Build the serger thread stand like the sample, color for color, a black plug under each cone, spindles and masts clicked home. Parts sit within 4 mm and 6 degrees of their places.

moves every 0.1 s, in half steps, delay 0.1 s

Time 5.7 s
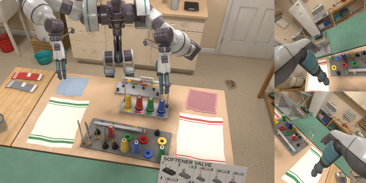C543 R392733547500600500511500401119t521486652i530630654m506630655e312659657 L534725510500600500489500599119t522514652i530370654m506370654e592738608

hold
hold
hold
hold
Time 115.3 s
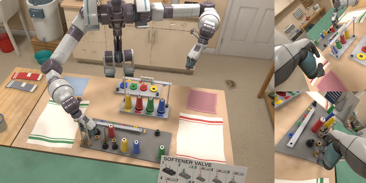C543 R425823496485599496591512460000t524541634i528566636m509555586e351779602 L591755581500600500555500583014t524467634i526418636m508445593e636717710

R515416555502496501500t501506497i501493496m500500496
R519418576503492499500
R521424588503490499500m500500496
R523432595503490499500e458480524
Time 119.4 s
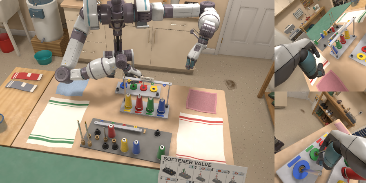C543 R497823613491599489597511519000t525541633i528565636m509556578e369799609 L591755582500600500555500583014t524467634i526418636m508445593e636717710

R500508500
R500510500
R500510500
R500508500
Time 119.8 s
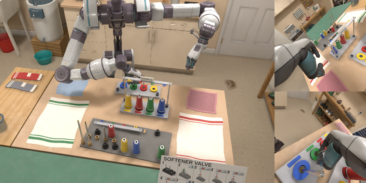C543 R497825613491599489597511520000t525541633i528565636m509556578e369800610 L591755582500600500555500583014t524467634i526418636m508445593e636717710

hold
hold
hold
R500512500
R500524500t502506497i501496498
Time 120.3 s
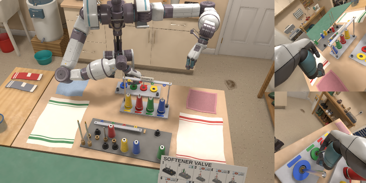C543 R497826613491599489597511519000t525541633i528565636m509556578e369800610 L591755582500600500555500583014t524467634i526418636m508445593e636717710

R498532499
R497534501t501506498
R499532502t500506498i501496498
R496526499t501506498
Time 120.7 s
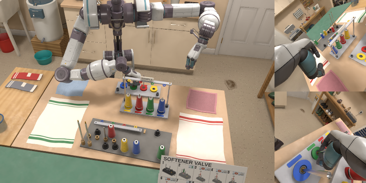C543 R498829613489599488597513519000t524540633i528564635m509556578e370801611 L591755582500600500555500583014t524467634i526418636m508445593e636717710

R496512499
R496500499
R496490499
R496482499
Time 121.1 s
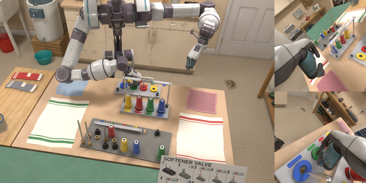C543 R498829613489599488597513519000t523540633i528564635m509556578e370801610 L591755582500600500555500583014t524467634i526418636m508445593e636717710

hold
hold
R499496502
hold
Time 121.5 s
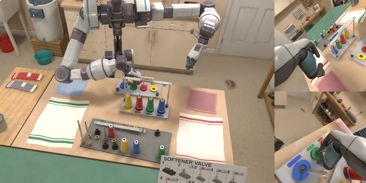C543 R497827613491599488597512519000t524542633i528566636m509556578e369800610 L591755582500600500555500583014t524467634i526418636m508445593e636717710

R500500500500500500500
hold
hold
hold
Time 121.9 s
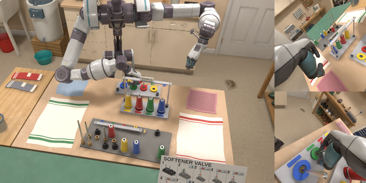C543 R497827613491599488597512519000t524542633i528565636m509556578e369800610 L591755582500600500555500583014t524467634i526418636m508445593e636717710

Rt500504499
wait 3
Rt501503498
Rt500502499i500497498
R499498502t500499500i500501500
R499496502
Rt500499500
Rt500499500i500501500
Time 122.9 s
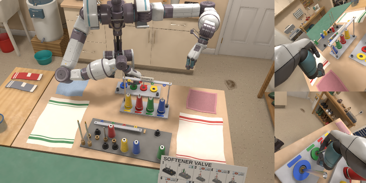C543 R497826613491599488597512519001t523540634i528567636m509556578e369800610 L591755582500600500555500583014t524467634i526418636m508445593e636717710

Rt500498500i500502500
Rt500495500i499506500m500500502
Rt501493500i499512499m500499507
Rt501491499i498513499m500498509
Rt501494500m500498509
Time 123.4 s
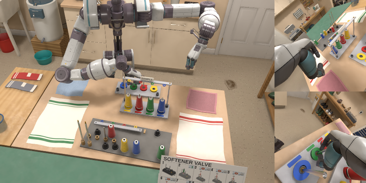C543 R497826613491599489597512519013t524533633i527578635m509554585e369800610 L591755582500600500555500583014t524467634i526418636m508445593e636717710

Rt501498500m500500507
Rt500501500m500501505
R500494500t500503500
R498484499
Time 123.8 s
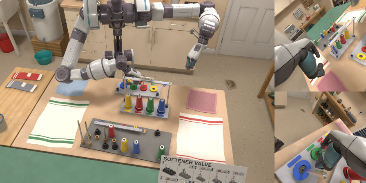C543 R497826613491599489597512519016t524532633i526582635m509555592e369800610 L591755582500600500555500583014t524467634i526418636m508445593e636717710

R498462499m500500501
R500438500
R502418501
R501410498502500501500
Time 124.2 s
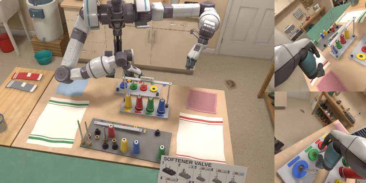C543 R497815613491599488597511519014t524534633i526582635m509555593e371796605 L591755582500600500555500583014t524467634i526418636m508445593e636717710

R501408498
R500414500
R499432502
R500454500
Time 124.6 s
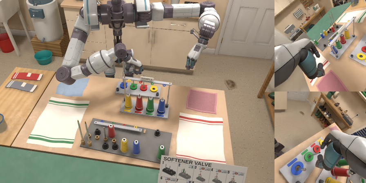C543 R497797613491599489597511519014t524534633i526582635m509555593e377790597 L591755582500600500555500583014t524467634i526418636m508445593e636717710

R500478500
R500492500
hold
hold
hold
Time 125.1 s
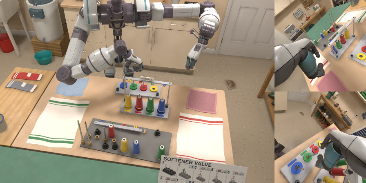C543 R497794613490599489597511519014t524534633i526582635m509555593e378788595 L591755582500600500555500583014t524467634i526418636m508445593e636717710

Re489470483
R502500501e478444468
R501498498e473428464
Re476430467
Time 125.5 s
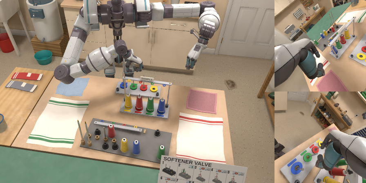C543 R497794613490599489597512519014t524534633i526582635m509555593e375779590 L591755582500600500555500583014t524467634i526418636m508445593e636717710

Re478430470
Re479430470
Re483428472
R500500500e484428474
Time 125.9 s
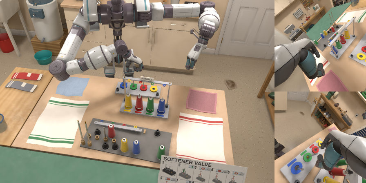C543 R497794613490599489597512519014t524534633i526582635m509555593e371764584 L591755582500600500555500583014t524467634i526418636m508445593e636717710

Re488428476
Re491428479
Re493428480
R502498501e495426481
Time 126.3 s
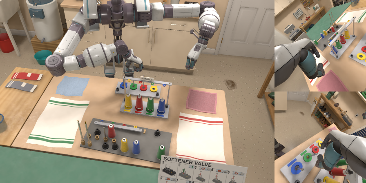C543 R497794613490599489597512519014t524534633i526582635m509555593e370753580 L591755582500600500555500583014t524467634i526418636m508445593e636717710

Re498426484
Re500424485
Re501424487
Re504426489
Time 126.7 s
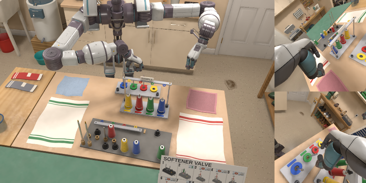C543 R497794613490599489597512519014t524534633i526582635m509555593e370734576 L591755582500600500555500583014t524467634i526418636m508445593e636717710

R500498500e506424490
Re510426491
Re511426494
R502498501500498500500e515424495
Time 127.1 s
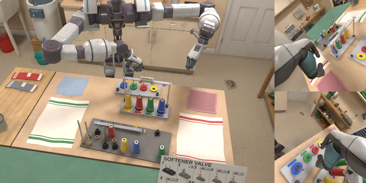C543 R497794613490599489598512519014t524534633i526582635m509555593e371722574 L591755582500600500555500583014t524467634i526418636m508445593e636717710

Re518422498
Re520424499
R500500500e521424502
Re521434502
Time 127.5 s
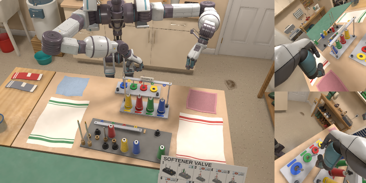C543 R497794613490599488597512519014t524534633i526582635m509555593e375706574 L591755582500600500555500583014t524467634i526418636m508445593e636717710

hold
hold
hold
hold
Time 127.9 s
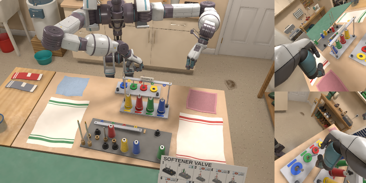C543 R497794613490599489597512519014t524534633i526582635m509555593e378698574 L591755582500600500555500583014t524467634i526418636m508445593e636717710

R500484500e499482504
R498466499e494466509
R496436494500504500500e483446517
R491414490502506501500e471436525
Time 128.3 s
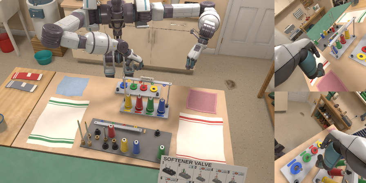C543 R497787612490599489598512519014t524534633i526582635m509555593e376692576 L591755582500600500555500583014t524467634i526418636m508445593e636717710

R481400477502512501500e456430536
R473402466500516500500e443440542
R460414450500518500500e428456547
R448428435500520500500e420472550
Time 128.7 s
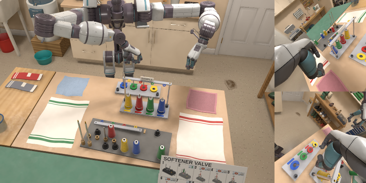C543 R491768606490599490599511509014t524534633i526582635m509555593e364679584 L591755582500600500555500583014t524467634i526418636m508445593e636717710

R440448423502522501500e416490549
R434468416501522503500e420504544
R431484413499522502500e427512542
R432494411499522502500e433520538
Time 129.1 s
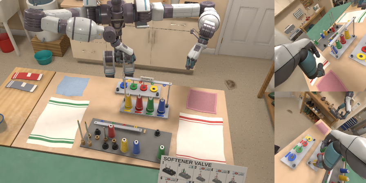C543 R480760592488599492599511495014t524534633i526582635m509555593e351679591 L591755582500600500555500583014t524467634i526418636m508445593e636717710

R435502408499522502500e444522534
R438510407499522502500e457524526
R444512403499522502500e466520521
R449518400499522502500e476520512
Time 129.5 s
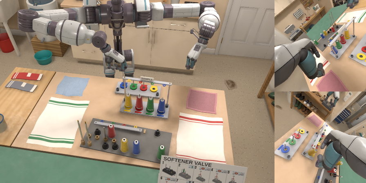C543 R465761570487599495597512478014t524534633i526582635m509555593e337685600 L591755582500600500555500583014t524467634i526418636m508445593e636717710

R456522399499522502500e488518504
R461526397499522502500e494516498
R468528395497522501500e506516490
R474534397497522501500e513514484
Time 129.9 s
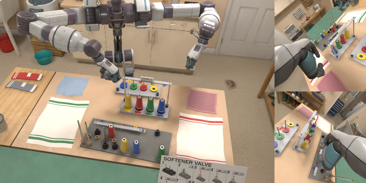C543 R456765549486599497592512463014t524534633i526582635m509555593e335688600 L591755582500600500555500583014t524467634i526418636m508445593e636717710

R481538396498520499500e522516476
R488538394498520499500e528514472
R492544396497522501500e537516467
R497550398499522502500e543522461
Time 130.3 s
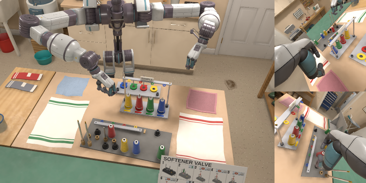C543 R453772530486599500586512451014t524534633i526582635m509555593e339691596 L591755582500600500555500583014t524467634i526418636m508445593e636717710

R500548397497522501500e545520462
R499550399497522501500e548522461
R501552399497520501500e549526463
R502556402498518499500e553532463
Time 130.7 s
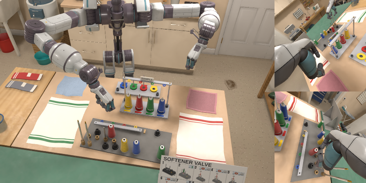C543 R452783507485599503576513437014t524534633i526582635m509555593e351697586 L591755582500600500555500583014t524467634i526418636m508445593e636717710

R501562410498514499500e553536465
R500566423497508501500e547540469
R503556449496504500500e532536478
R504538474e518522488
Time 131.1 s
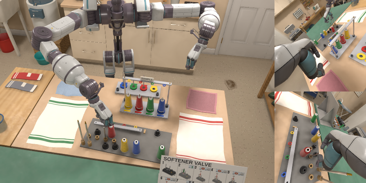C543 R452796491485599504572513431014t524534633i526582635m509555593e360705579 L591755581500600500555500583014t524467634i526418636m508445593e636717710

R503518493
R502508501
hold
R502500501500500500500
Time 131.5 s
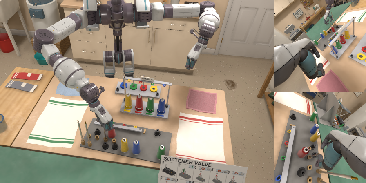C543 R452798490485599502572512431014t524534633i526582635m509555593e361706579 L591755582500600500555500583014t524467634i526418636m508445593e636717710

R502506501
R499512497
R497524497
R496550499
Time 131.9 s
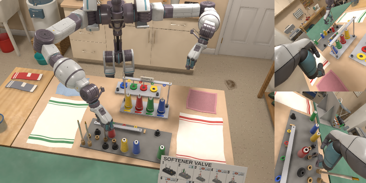C543 R452800489485599502572512431014t524534633i526582635m509555593e361708579 L591755582500600500555500583014t524467634i526418636m508445593e636717710

R496574499e512536492
R498590499e514542491
R499592497500500500500e517544489
R500586500e516544491
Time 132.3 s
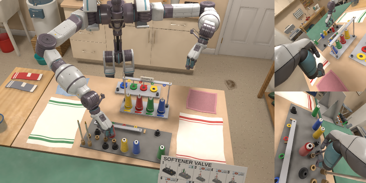C543 R451815489485599503572512431014t524534633i526582635m509555593e363714577 L591755582500600500555500583014t524467634i526418636m508445593e636717710

R502568501e513536494
R500544500e510524497
R499530502
R499514502
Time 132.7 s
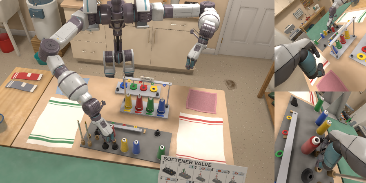C543 R452828489485599503572513431014t524534633i526582635m509555593e366721576 L591755582500600500555500583014t524467634i526418636m508445593e636717710

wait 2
Rt500501500i500499500
Rt500504500i500495500
hold
Rt500504500i500495500
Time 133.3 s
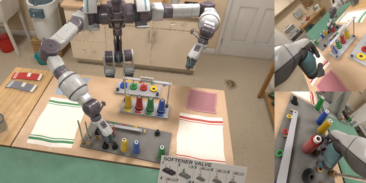C543 R452829489485599503572512431011t524536633i526580635m509555593e366722576 L591755582500600500555500583014t524467634i526418636m508445593e636717710

Ri501495500
Rt500502500i501495500
Rt500502500i501495500
Rt500503500i500495500
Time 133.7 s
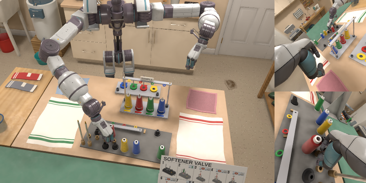C543 R451829489485599503572512431005t524539633i527574635m509555593e366722576 L591755582500600500555500583014t524467634i526418636m508445593e636717710

Rt500499500i500495500
Ri500495500
Ri501495500
Rt500504499i500499499m500500499
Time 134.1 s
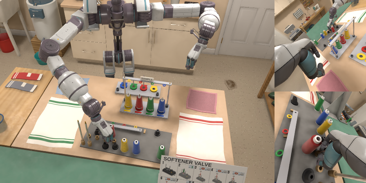C543 R451829489485599503572512431002t524539633i527567635m509555593e366722576 L591755582500600500555500583014t524467634i526418636m508445593e636717710

Rt500508498i500498498m500500496
Rt501509497i501496497
R500498500t501507498m500500496
R501486498m500500496
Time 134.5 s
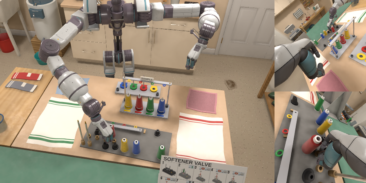C543 R451829489485599503572512431000t524542633i528567635m509555589e366722576 L591755582500600500555500583014t524467634i526418636m508445593e636717710

R500470500m500500496
R500448504m500500496
R504430512m500500496e484456507
R511418532e479442511
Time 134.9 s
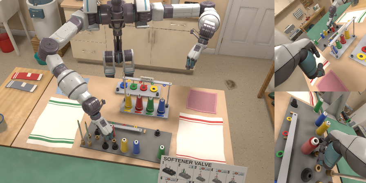C543 R451823489485599502572512431000t524542633i528567635m509555585e365720577 L591755581500600500555500583014t524467634i526418636m508445593e636717710

R520412553m500500496e473436515
R524416570e469438520
R525420579502502501500e472442521
R527424584m500501498e474444522
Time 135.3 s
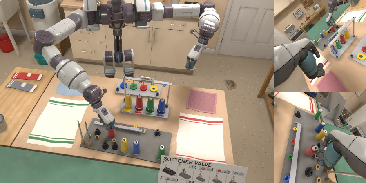C543 R455804501485599502571512431000t524542633i528567635m509555580e358704581 L591755582500600500555500583014t524467634i526418636m508445593e636717710

R528428586e477450521
R530436589e482454519
R530434587e484454519
R534436589503502499500e492456516
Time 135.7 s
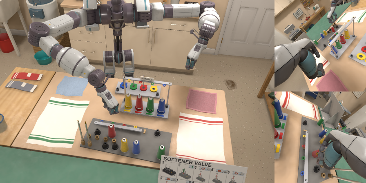C543 R461790519485599502571512430000t524542633i528567635m509556578e353694585 L591755582500600500555500583014t524467634i526418636m508445593e636717710

R536440589e497458514
R540440589502502501500
R542440590
R546446591
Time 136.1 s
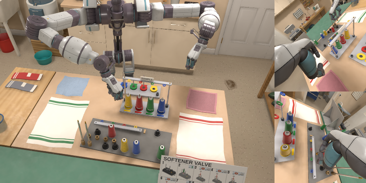C543 R469777537486599502570511429000t524542633i528567635m509556578e353685588 L591755582500600500555500583014t524467634i526418636m508445593e636717710

R548448590502502501500e523458501
R554450588e535452499
R558456587e543454495
R563460587e553458491
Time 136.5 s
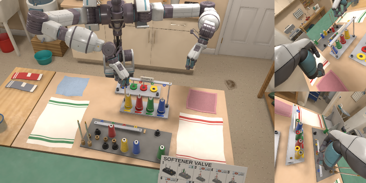C543 R477768553486599502569512428000t524542633i528567635m509556578e357679588 L591755582500600500555500583014t524467634i526418636m508445593e636717710

R565466586502502501500e561460487
R570472583e570462485
R576472579502502501500e581462485
R581486579e593470481
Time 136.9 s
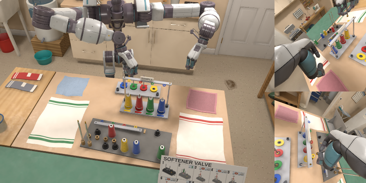C543 R491760571486599502568511428000t524542633i528567635m509556578e369670586 L591755582500600500555500583014t524467634i526418636m508445593e636717710

R585490574e599470483
R588500571e605476483
R587508569501502498500e611486486
R584524565e615496487
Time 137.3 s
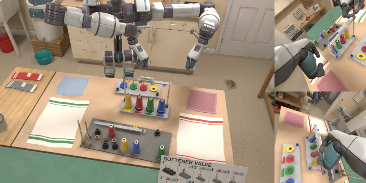C543 R508759587485599503567512427000t524542633i528567635m509556578e390664582 L591755582500600500555500583014t524467634i526418636m508445593e636717710

R579544561500502500500
R569566553
R558584544501502498500
R543596534501502498500e585554482
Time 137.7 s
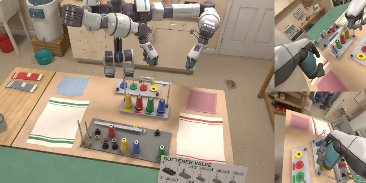C543 R525767600485599503566512426000t524542633i528567635m509556578e414666579 L591755582500600500555500583014t524467634i526418636m508445593e636717710

R533602526e578560483
R526606521500502500500e567566483
R519612518e559578482
R515608512
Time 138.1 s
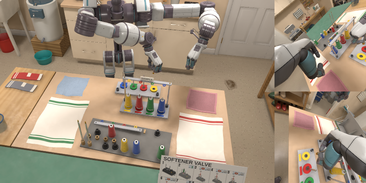C543 R533791606485599504565513425000t524542633i528567635m509556578e434682575 L591755582500600500555500583014t524467634i526418636m508445593e636717710

R510608508e523618475
R505606504e501644470
R501602503501502498500e492646477
R499578502e494602489
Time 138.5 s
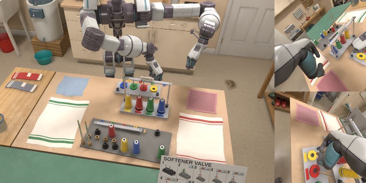C543 R535810607485599504565513425000t524542633i528567635m509556578e437701571 L591755582500600500555500583014t524467634i526418636m508445593e636717710

R498552499e491572496
R500524500e490542498
R499510502
hold
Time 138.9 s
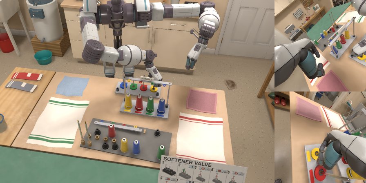C543 R535823607486599504565513425000t524542633i528567635m509556578e435719569 L591755582500600500555500583014t524467634i526418636m508445593e636717710

hold
R500500494
R500500489503500499500
R499500491
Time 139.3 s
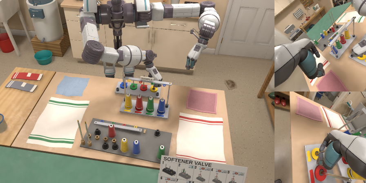C543 R535823607486599504565512425000t524542633i528567635m509556578e434719569 L591755582500600500555500583014t524467634i526418636m508445593e636717710

hold
hold
hold
R500502500
R500504500
